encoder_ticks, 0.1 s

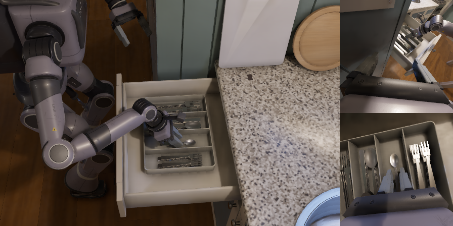R joints 8 63 -24 117 -139 65 39, 442 -369 785, 51 -2 -86, -2 -100 1, 21. L joints 45 33 -66 143 28 -68 -133, 324 -18 947, 46 -73 -51, -79 -60 14, 94. Torso joints 333. Camera 348 -1100 1935, 5 59 -80, 100 -8 1
2139,2765,1779,3374,462,2792,2495,21,2561,2421,1294,3679,2363,1279,529,94,333

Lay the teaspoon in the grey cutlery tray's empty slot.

2112,2818,1830,3431,472,2775,2531,21,2561,2421,1294,3679,2363,1279,530,94,334
